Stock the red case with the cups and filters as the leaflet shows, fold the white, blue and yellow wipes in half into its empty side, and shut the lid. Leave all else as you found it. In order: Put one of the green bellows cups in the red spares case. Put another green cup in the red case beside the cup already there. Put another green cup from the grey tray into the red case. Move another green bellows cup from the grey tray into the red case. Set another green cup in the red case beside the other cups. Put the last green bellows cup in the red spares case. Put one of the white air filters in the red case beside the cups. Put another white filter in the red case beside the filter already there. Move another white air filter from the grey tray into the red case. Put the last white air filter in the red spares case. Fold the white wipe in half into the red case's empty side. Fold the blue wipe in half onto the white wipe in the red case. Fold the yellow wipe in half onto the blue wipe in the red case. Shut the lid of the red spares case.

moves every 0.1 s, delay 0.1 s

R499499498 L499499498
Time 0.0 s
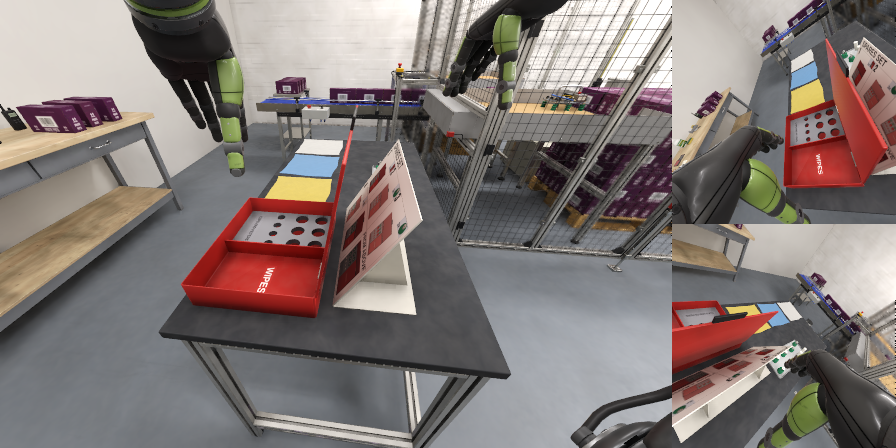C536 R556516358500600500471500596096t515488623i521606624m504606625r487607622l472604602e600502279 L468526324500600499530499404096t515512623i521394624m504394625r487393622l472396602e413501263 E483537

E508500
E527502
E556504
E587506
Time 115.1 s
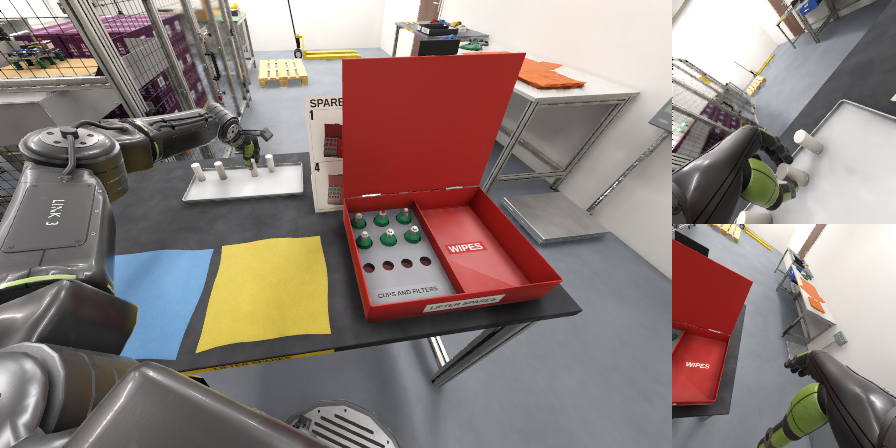C545 R623512299500600500534500594096t515488623i521606624m504606625r487607622l472604602e611499209 L431606421487599511493510401022t515472625i524437626m506434625r490459566l478461560e411546321 E520546

Lt499500500i500507500m500503500
Lt500496499i499503499m500502499r500500499
Lt501489497i498504498m500504498r500500498l501499498
Lt502484495i498504497m500505497r500500497
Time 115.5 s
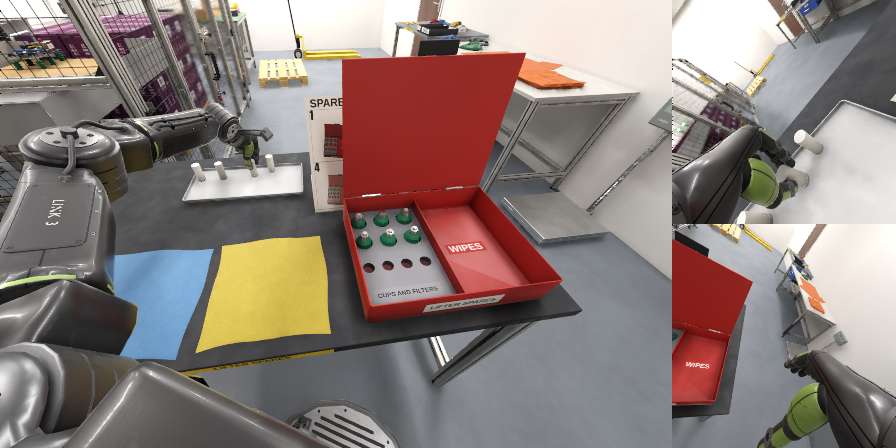C545 R623512299500600500534500594096t515488623i521606624m504606625r487607622l472604602e611499209 L431606421487599511493510401017t515472625i524443626m506438626r490460566l478461560e411546321 E520546

Lt502488497m500504498r500500497l501499497
Lt501490497r500500497
Lr500500497l501500498
Lr500500497l500500498
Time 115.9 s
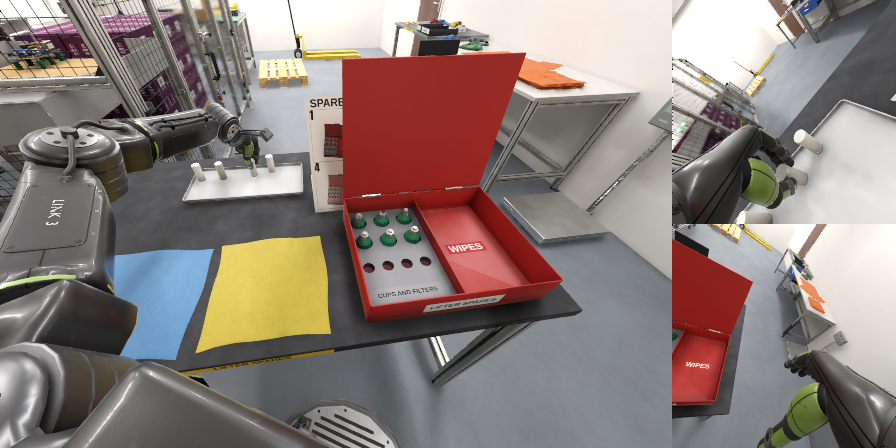C545 R623512299500600500534500594096t515488623i521606624m504606625r487607622l472604602e611499209 L431606421487599511493510401015t515470624i524442625m506437625r490459563l479460557e411546321 E520546

hold
L500494499r500499497l500500498
L500485499
L500474498r500499497l500499498
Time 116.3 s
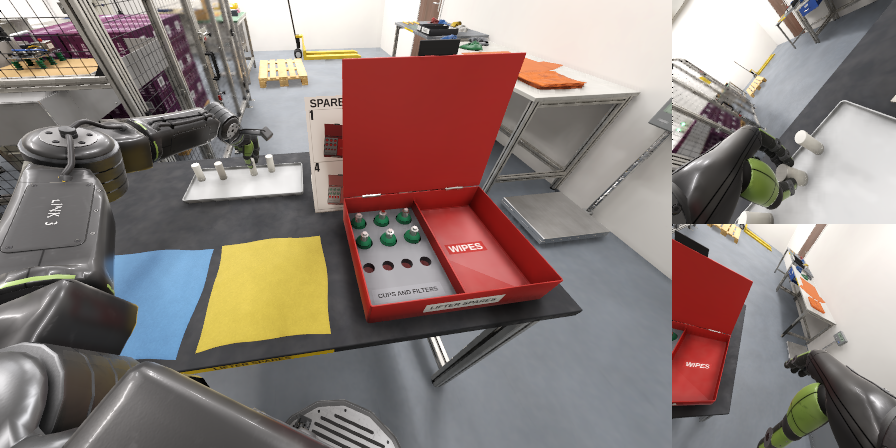C545 R623512299500600500534500594096t515488623i521606624m504606625r487607622l472604602e611499209 L431605421487599511493510401015t515470624i524442625m506437625r490459559l479460554e411545321 E520546

L500465498
L503464491
L506467479r500499498l500499498
L509474468e477484481
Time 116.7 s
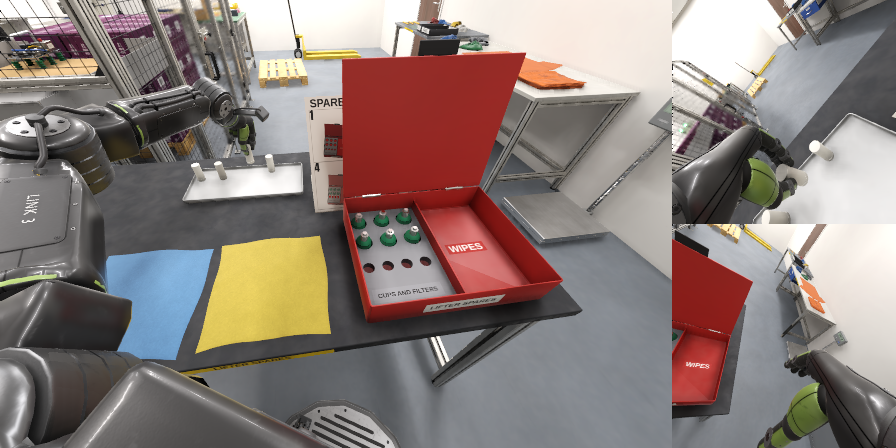C545 R623512299500600500534500594096t515488623i521606624m504606625r487607622l472604602e611499209 L432592419487599511493510401015t515470624i524442625m506437625r490458557l478459552e409541319 E520546

L513482459500501500500t501489497m500505498r500499499
L515489455t501487496i499506498m500506498
L515493454t501486496i499507498
L516494455
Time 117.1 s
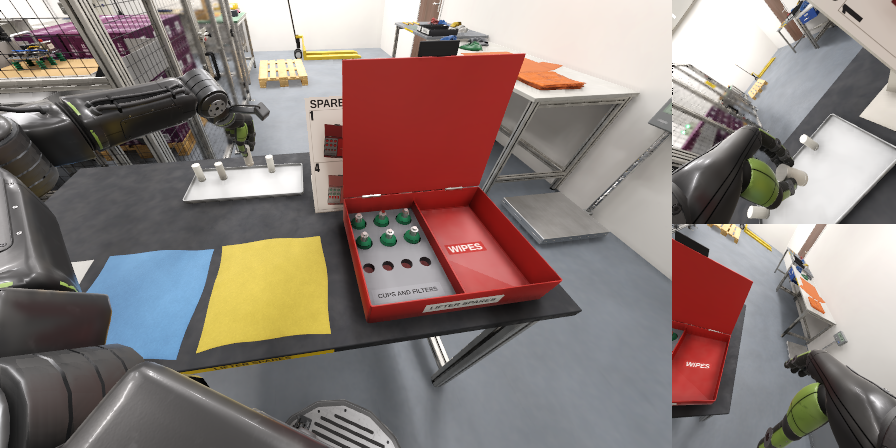C545 R623512299500600500534500594096t515488623i521606624m504606625r487607622l472604602e611499209 L437585402487598512492511401015t515469624i524442625m506437625r490458556l478458551e398537310 E520546

L517495455500501500500m499507498
L518496454
L519497454499501500500e490499488
L520498455
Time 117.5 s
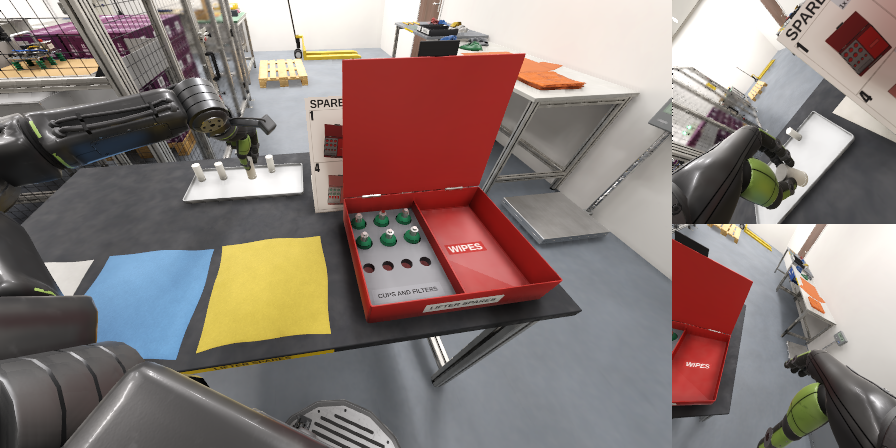C545 R623512299500600500534500594096t515488623i521606624m504606625r487607622l472604602e611499210 L445583383487598513491512401014t515469624i524442625m505437625r490457556l478458551e390538303 E520546

L522498456499501500500
L525498458
L528499459499501500500
L530500460499502500500
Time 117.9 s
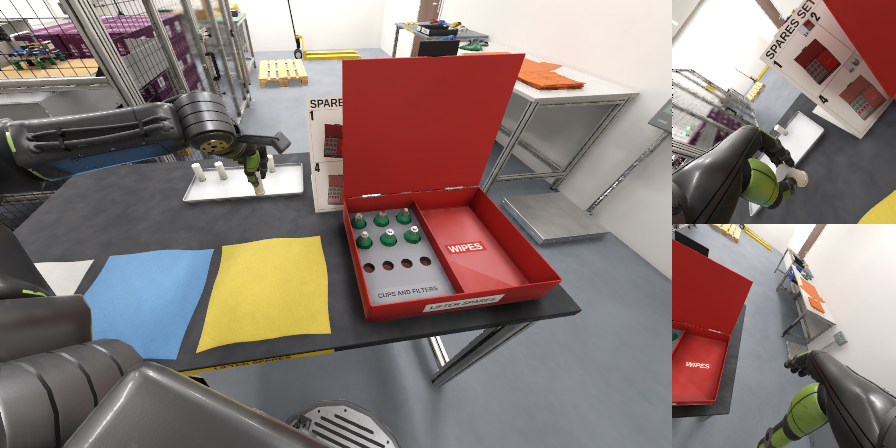C545 R623512299500600500534500594096t515488623i521606624m504606625r487607622l472604602e611499210 L455582364488598513489511401014t515469624i524442625m505437625r490457556l478458551e388538300 E520546

L531499462e513486511
L533499464499501500500e520480515
L534499466499502500500
L536499467
